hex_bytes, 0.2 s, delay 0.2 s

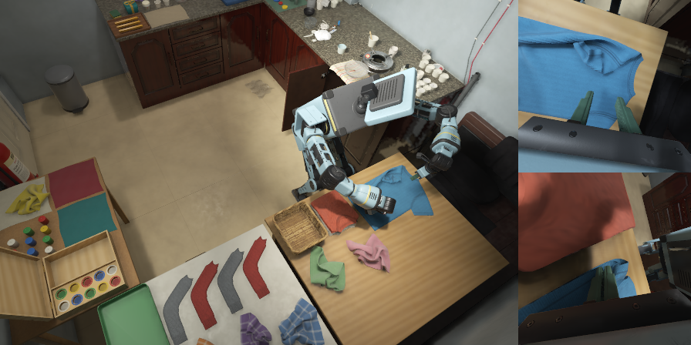R 567 1576 893, -48 72 50, -26 -66 70, 2. L 887 1477 997, -14 96 23, 86 0 52, 40. Base. Camera 2361, 2 83 56, 100 -3 0

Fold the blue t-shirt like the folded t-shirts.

8057FC7FD800800800D16800800800800800800A2A800800800
